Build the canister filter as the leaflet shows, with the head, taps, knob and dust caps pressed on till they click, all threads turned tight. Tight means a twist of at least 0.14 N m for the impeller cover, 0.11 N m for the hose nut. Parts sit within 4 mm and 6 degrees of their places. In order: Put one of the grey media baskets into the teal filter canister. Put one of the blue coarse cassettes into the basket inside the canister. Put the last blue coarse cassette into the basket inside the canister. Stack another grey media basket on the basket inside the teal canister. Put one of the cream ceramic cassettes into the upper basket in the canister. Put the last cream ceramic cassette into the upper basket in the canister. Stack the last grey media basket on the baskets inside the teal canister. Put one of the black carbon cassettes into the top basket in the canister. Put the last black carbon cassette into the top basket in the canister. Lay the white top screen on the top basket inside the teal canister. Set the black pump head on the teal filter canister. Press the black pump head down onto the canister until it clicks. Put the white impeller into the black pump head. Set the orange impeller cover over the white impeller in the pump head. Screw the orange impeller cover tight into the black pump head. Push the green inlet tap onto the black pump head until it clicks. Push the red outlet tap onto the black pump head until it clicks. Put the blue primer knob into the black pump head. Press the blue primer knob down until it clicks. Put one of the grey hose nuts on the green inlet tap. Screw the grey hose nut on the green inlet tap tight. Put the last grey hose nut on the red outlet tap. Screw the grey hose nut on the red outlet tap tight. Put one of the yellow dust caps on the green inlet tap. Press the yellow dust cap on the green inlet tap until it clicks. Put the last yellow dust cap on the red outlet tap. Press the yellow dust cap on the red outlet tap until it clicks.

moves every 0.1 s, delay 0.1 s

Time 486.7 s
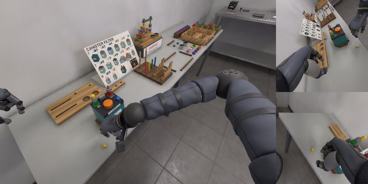C546 R467633309500600500402500521017t515524624i515570625m507543574r490540566l478539560e565567324 L400583306500600500456501410012t515472624i515433626m507456574r490460566l478461560e364557213 E494546

R478525497500496501500
R491524499
R499519500e497509498
Re499503499
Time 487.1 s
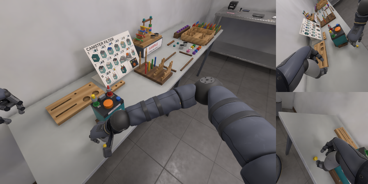C546 R459644308500600499401500516017t515524624i515570625m507543574r490540566l478539560e558574323 L400583306501600500456501410012t515472624i515433626m507456574r490460566l478461560e364557213 E494546

R501501501501500500500
hold
hold
R500508500
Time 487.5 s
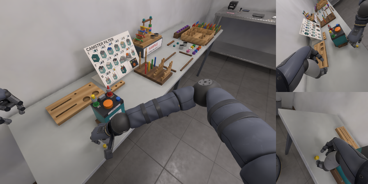C546 R459645308500600500401500516017t515524624i515570625m507543574r490540566l478539560e558574323 L400583306501600500456501410012t515472624i515433626m507456574r490460566l478461560e364557213 E494546

R500517501
R501517501
R501512500
R501506500
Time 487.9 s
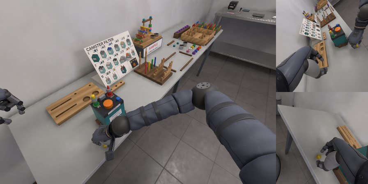C546 R459651308500600500401500516017t515524624i515570625m507543574r490540566l478539560e558578322 L400583306501600500456501410012t515472624i515433626m507456574r490460566l478461560e364557212 E494546

R500502500
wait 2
Rt500504500i500497500
Ri500496500
Rt500504500
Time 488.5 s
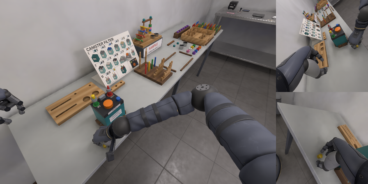C546 R459652308500600500401500516015t515526624i515569625m507543574r490540566l478539560e558579321 L400583306501600500456501410012t515472624i515433626m507456574r490460566l478461560e364557212 E494546

Rt500504500i500496500
Rt500504500i500496500
Rt500504500i500496500
Rt499504500i500496500
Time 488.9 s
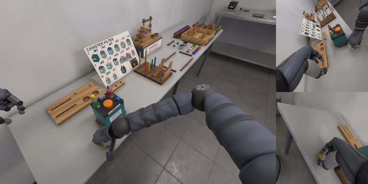C546 R459652308500600500401500516008t515531624i515564625m507543574r490540566l478539560e558579321 L400583306501600500456501410012t515472624i515433626m507456574r490460566l478461560e364557212 E494546

Rt499504500i500496500
Rt500504500i501496500
Rt500501500i500499500
Rt501505498i501495498m500500499r500500499l501500499
